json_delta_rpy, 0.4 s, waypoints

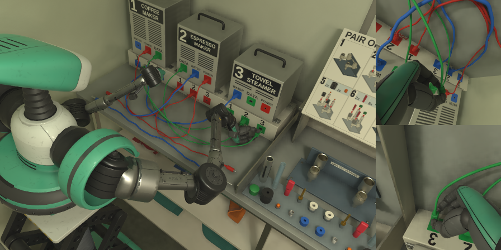R 662 -337 39, 81 -56 -17, -18 5 -98, 3, tips 15 34 124, 16 60 125, 7 45 62, -10 43 56, -22 42 51. L 555 158 168, 37 92 -10, -54 30 79, 2, tips 15 -35 125, 15 -60 126, 7 -45 62, -10 -43 56, -22 -42 51. Base. Camera -239 -652 983, 57 41 -71, 62 -79 4

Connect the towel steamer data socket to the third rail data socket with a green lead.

{"right": {"position": {"x": 3.9, "y": -0.2, "z": -2.9}, "rotation": {"roll": 2.5, "pitch": -1.9, "yaw": 1.5}, "grip": 0.00, "thumb": {"thumb_x": 0.4, "thumb_y": 6.9, "thumb_z": -2.1}, "index": {"index_x": 1.0, "index_y": -7.3, "index_z": -2.2}, "middle": {"middle_x": -0.1, "middle_y": -0.4, "middle_z": 0.5}, "ring": {"ring_x": -0.4, "ring_y": -0.5, "ring_z": -0.3}, "little": {"little_x": 0.5, "little_y": -0.2, "little_z": 0.3}}, "left": {"position": {"x": 0.2, "y": 0.5, "z": -0.3}, "rotation": {"roll": -0.1, "pitch": 0.0, "yaw": 0.0}, "grip": 0.00, "thumb": {"thumb_x": 1.1, "thumb_y": -9.9, "thumb_z": -3.0}, "index": {"index_x": 1.3, "index_y": 10.2, "index_z": -3.1}, "middle": {"middle_x": 0.0, "middle_y": 0.0, "middle_z": -0.1}, "ring": {"ring_x": -0.1, "ring_y": -0.3, "ring_z": -0.2}, "little": {"little_x": 0.4, "little_y": 0.0, "little_z": 0.0}}, "base": {"forward": 0.1, "left": 0.0, "turn_left": 0.0}}
